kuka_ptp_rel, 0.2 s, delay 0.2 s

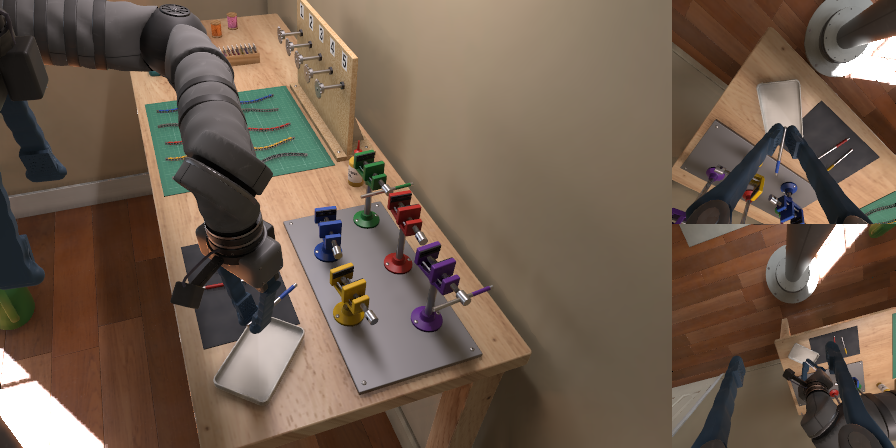R joints 111 34 -76 125 -104 125 -135, 327 -94 364, 0 0 -100, -14 99 0, 124. L joints 79 15 -88 95 -142 114 -91, 499 1 94, 6 6 -100, -73 68 0, 4. Camera 540 -472 677, 10 74 -66, 99 -10 4

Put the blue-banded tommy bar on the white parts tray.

L: PTP_REL {A1 -0.80, A2 -1.45, A3 -1.28, A4 -2.19, A5 0.51, A6 -2.17, A7 4.30}
L: GRIP(0.1)
